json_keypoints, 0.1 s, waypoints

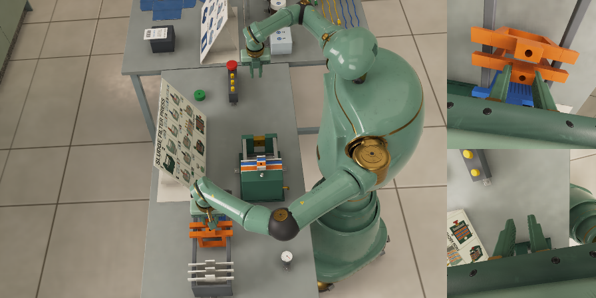R 359 -344 239, -1 -1 -100, -100 0 1, 20. L 559 242 133, 0 0 -100, 100 -1 0, 32. Base. Camera 423 969 1584, 5 -58 -81, -100 2 -7
{"right": {"points": [359.8, -343.5, 359.4, 378.9, -344.6, 239.3, 338.5, -344.4, 239.6]}, "left": {"points": [558.2, 242.2, 253.3, 584.6, 241.6, 133.4, 533.0, 242.2, 133.1]}, "base": [0.0, 0.0, 0.000]}

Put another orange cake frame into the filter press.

{"left": {"points": [558.0, 242.6, 252.5, 568.4, 241.8, 132.5, 548.4, 242.1, 132.5]}, "base": [0.2, 0.0, 0.000]}
